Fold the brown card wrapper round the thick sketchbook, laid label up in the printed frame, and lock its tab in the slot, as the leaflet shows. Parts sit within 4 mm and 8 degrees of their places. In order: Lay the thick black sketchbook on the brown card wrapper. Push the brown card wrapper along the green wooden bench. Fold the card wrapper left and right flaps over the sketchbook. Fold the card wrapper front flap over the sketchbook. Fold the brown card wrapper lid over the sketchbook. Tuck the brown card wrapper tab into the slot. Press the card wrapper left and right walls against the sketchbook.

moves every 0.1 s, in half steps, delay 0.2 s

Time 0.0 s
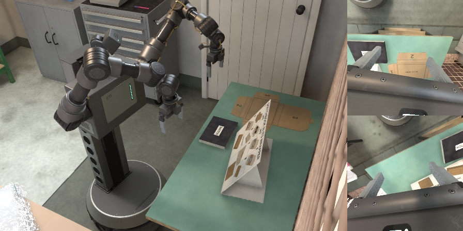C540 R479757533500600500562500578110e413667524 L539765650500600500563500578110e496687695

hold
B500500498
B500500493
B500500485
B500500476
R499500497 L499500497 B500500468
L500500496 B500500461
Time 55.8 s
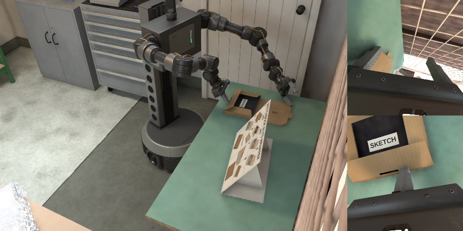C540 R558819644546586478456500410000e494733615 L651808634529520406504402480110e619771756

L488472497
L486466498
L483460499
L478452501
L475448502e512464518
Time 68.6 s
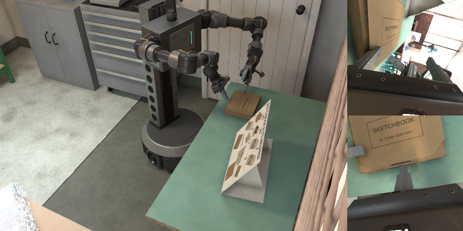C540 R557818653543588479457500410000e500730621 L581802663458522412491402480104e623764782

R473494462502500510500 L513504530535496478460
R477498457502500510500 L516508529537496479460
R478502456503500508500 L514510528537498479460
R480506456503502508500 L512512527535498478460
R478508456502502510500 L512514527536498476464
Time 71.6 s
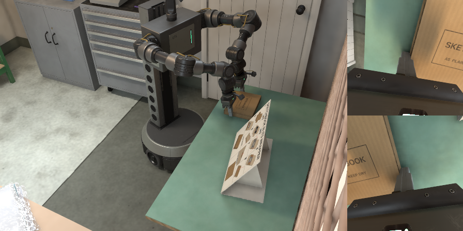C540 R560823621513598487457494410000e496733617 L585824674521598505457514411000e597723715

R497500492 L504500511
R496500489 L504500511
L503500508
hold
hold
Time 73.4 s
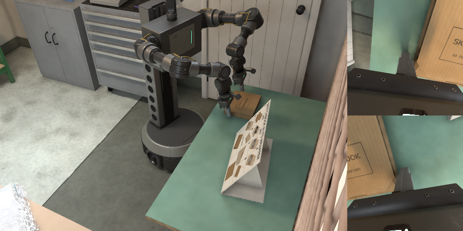C540 R556821619519597486457496410000e490732613 L584821680520598502457510410000e600721719

R471416492495498481540 L488418528494500504540
R481420494495498481540 L492420518494500504540
R485430496493500480540e445462487 L492430514494500504540
R488448497493500480540e453476488 L495448511496500505540
R494462499495500481540e457486488 L497462507494500504540
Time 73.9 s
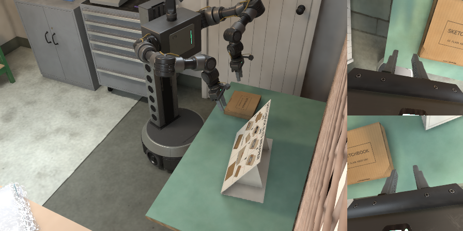C540 R548803616536592482457498410045e472722605 L581803687518598496457504410041e603708730

R496480500497500488540e475494493 L498480506497500503540
R498492499498500495529 L499492502497500501533
hold
L501500498
hold
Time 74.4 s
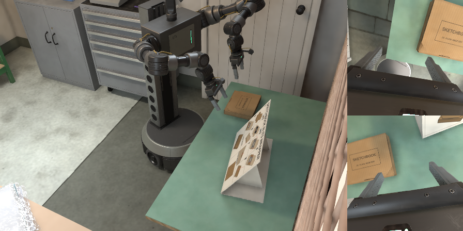C540 R546796616545587478457500410110e464719603 L580797689516598492457500410110e604703737

hold
hold
hold
hold
hold
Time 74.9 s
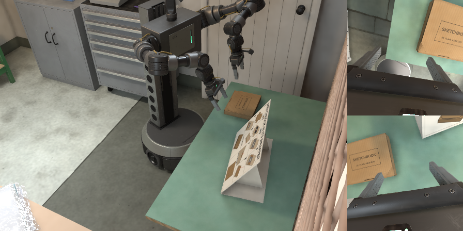C540 R546796616545587478457500410110e464719603 L580797688516598492457500410110e604703737

hold
hold
hold
hold
hold
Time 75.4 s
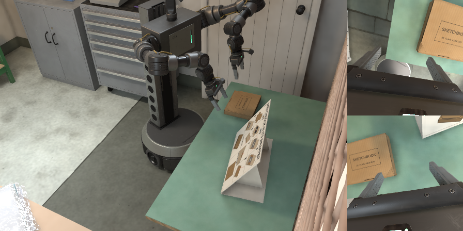C540 R546796616545587478457500410110e464719603 L580797688516598492457500410110e604703737

done
